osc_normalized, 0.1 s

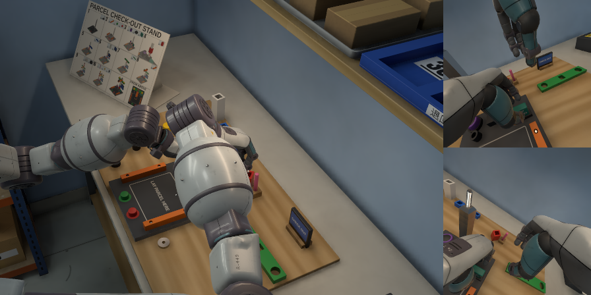R 710 105 201, 0 2 -100, 100 5 0, 49, tips 21 24 153, 30 92 155, 6 93 154. L 663 170 90, 5 -27 -96, -100 3 -6, 30, tips 21 -33 153, 30 -83 154, 6 -83 155. Base. Camera 268 -699 1057, 35 67 -65, 90 -44 3

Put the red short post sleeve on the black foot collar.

[0.066, 0.052, -0.046, 0.051, 0.001, 0.087, 0.18, 0.000, 0.000, 0.000, 0.000, 0.000, 0.000, 0.000, 0.000, 0.000, -0.047, 0.024, 0.120, 0.024, 0.003, 0.008, 0.36, 0.000, 0.000, 0.000, 0.000, 0.000, 0.000, 0.000, 0.000, 0.000, 0.000, 0.000, 0.000]
